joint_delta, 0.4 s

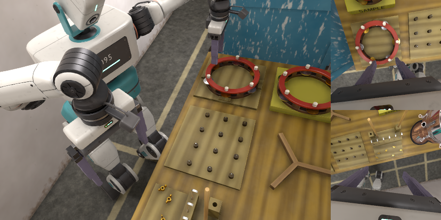R joints 140 29 -118 76 -49 101 -140, 470 -200 318, 0 0 -100, 0 -100 0, 128. L joints 113 88 -88 124 -75 110 -120, 310 392 161, 0 0 -100, 37 -93 1, 70. Torso joints 244. Base. Camera 782 -298 820, -50 41 -76, 72 69 -11

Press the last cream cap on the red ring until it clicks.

R500500500501500500500500 L507490511482506518495499 B500500500
